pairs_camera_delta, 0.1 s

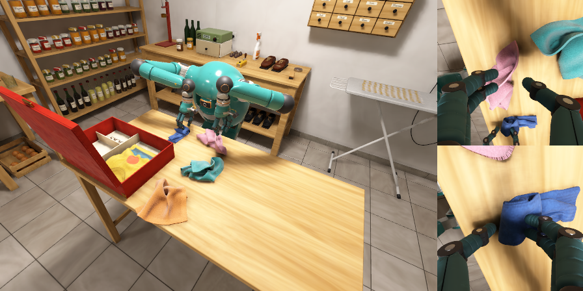R -195 -118 1204, -15 84 52, -59 35 -73, 41, tips 0 -30 145, 12 29 146, -12 29 146. L 13 -73 1003, -5 77 64, -65 46 -61, 35, tips 0 27 145, 12 -25 147, -12 -26 147. Base. Camera 714, 5 -78 -63

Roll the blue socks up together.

R: position x=+0 y=+7 z=+6 grip=+1 thumb thumb_x=+0 thumb_y=+0 thumb_z=+0 index index_x=+0 index_y=+0 index_z=+0 middle middle_x=+0 middle_y=+0 middle_z=+0 | L: position x=+0 y=+0 z=+0 grip=-1 thumb thumb_x=+0 thumb_y=+0 thumb_z=+0 index index_x=+0 index_y=+0 index_z=+0 middle middle_x=+0 middle_y=+0 middle_z=+0 | base forward=+0 left=+0 turn_left=+0.0
